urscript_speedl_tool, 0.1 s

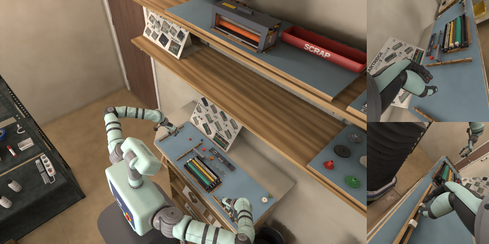R 210 1373 546, 0 100 0, -63 0 78, 9, tips 13 24 105, 13 54 105, 6 37 62. L -111 1267 1023, 1 100 0, -99 1 11, 18, tips 13 -24 105, 18 -55 105, 3 -54 105. Base. Camera 1418, -2 74 67, 100 3 0

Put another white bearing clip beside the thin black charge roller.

speedl(in_tool([0.001, 0.001, 0.006, -0.01, 0.03, 0.00]), a=5) # right
rq_move(229) # right
set_thumb([0.000, 0.000, 0.000]) # right
set_index([0.000, 0.000, 0.000]) # right
set_middle([0.000, 0.000, 0.000]) # right
speedl(in_tool([0.000, 0.000, 0.000, 0.00, 0.00, 0.00]), a=5) # left
rq_move(198) # left
set_thumb([0.000, 0.000, 0.000]) # left
set_index([0.000, 0.000, 0.000]) # left
set_middle([0.000, 0.000, 0.000]) # left
set_base([0.000, 0.000, 0.00])
